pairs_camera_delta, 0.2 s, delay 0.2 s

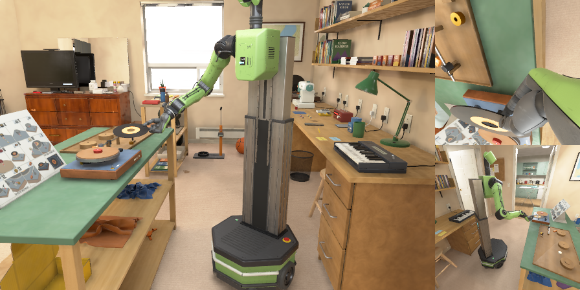R -378 -95 1573, -73 11 -67, -6 97 23, 0, tips 15 39 124, 17 51 125, 7 45 63, -10 43 56. Base. Camera 475, 0 -96 -27

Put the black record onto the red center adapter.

position x=-3 y=-12 z=-15 rotation rx=-0.4 ry=+3.3 rz=+0.7 thumb thumb_x=+2 thumb_y=+13 thumb_z=-5 index index_x=+2 index_y=-11 index_z=-4 middle middle_x=+0 middle_y=+0 middle_z=+0 ring ring_x=+0 ring_y=+0 ring_z=+0 | base forward=+0 left=+0 turn_left=+0.0
